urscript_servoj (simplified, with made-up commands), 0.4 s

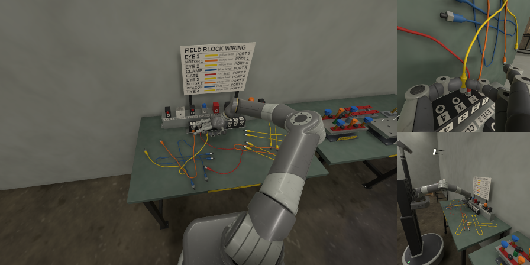R joints 49 70 59 82 -40 63 -107, 693 -1 60, 6 58 -81, -1 81 58, 6, tips 0 -16 157, 30 95 176, 0 13 159, -30 95 176. Torso joints 796. Base. Head -8 47. Camera 19 145 815, 67 -9 -73, -14 -99 0
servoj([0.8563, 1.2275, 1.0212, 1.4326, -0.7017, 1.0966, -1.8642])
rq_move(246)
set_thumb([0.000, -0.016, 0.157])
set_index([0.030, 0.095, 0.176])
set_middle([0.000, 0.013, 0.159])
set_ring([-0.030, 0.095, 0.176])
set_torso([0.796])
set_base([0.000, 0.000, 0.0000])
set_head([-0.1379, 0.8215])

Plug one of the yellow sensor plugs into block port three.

servoj([0.7994, 1.3210, 1.0077, 1.2822, -0.7033, 1.1584, -1.9422])
rq_move(255)
set_thumb([0.000, -0.003, 0.149])
set_middle([0.000, -0.007, 0.147])
set_base([0.000, 0.000, -0.0001])
